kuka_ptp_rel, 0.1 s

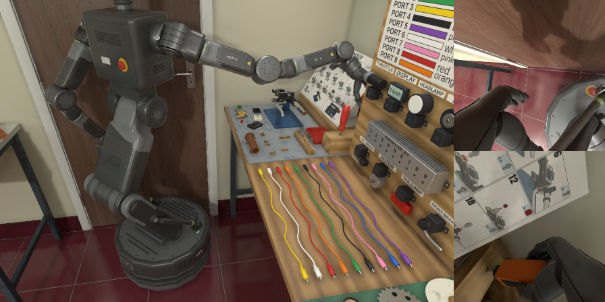R joints 55 49 1 38 -6 -68 1, 436 -799 1023, -37 -34 -87, 69 -72 -1, 36, tips 15 20 124, 21 71 126, 4 71 125, -12 72 122, -28 66 109. L joints -44 7 1 76 4 -39 89, -70 257 532, -11 -55 -83, 5 -84 54, 96, tips 15 12 123, 21 -106 124, 4 -106 125, -13 -107 122, -28 -104 102. Torso joints 384. Base. Camera -747 -974 1484, 69 49 -54, 58 -82 0

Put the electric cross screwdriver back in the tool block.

R: PTP_REL {A1 -0.08, A2 -0.02, A3 0.00, A4 -0.25, A5 0.00, A6 0.29, A7 0.09}
R: GRIP(20.9)
